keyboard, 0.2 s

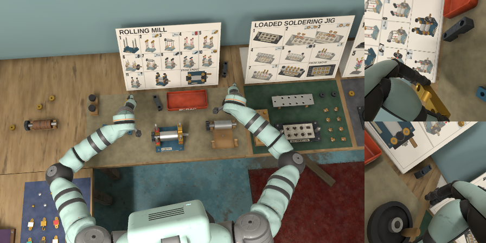R 226 1292 542, 21 98 0, 2 0 100, 81, tips 13 -10 103, 18 88 105, 3 89 105. L -227 1269 487, -41 90 17, -38 0 -93, 60, tips 13 -4 105, 18 -71 108, 2 -82 105. Base. Camera 1364, 0 95 32, 100 -1 0

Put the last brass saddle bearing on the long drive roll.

L> d30 r24 s25 q5 l1 x15
